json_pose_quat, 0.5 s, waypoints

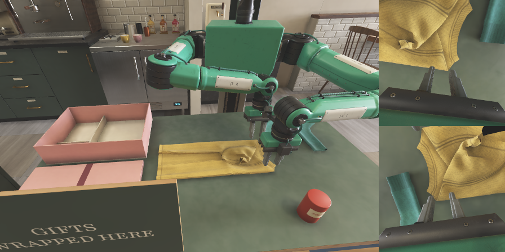R 407 104 54, 19 5 -98, 28 -96 1, 32. L 547 144 54, -1 0 -100, -28 96 0, 32. Base. Camera 1023 -37 541, -77 -18 -61, -22 98 -2
{"right": {"position": [0.407, 0.104, 0.054], "rotation": [0.011, -0.985, -0.143, -0.099], "gripper": 0.032}, "left": {"position": [0.547, 0.144, 0.054], "rotation": [0.006, 0.140, -0.990, 0.001], "gripper": 0.032}, "base": [0.000, 0.000, 0.000]}

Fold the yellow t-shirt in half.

{"right": {"position": [0.409, 0.107, 0.020]}, "left": {"position": [0.541, 0.145, 0.019], "rotation": [0.004, 0.136, -0.991, -0.001]}}
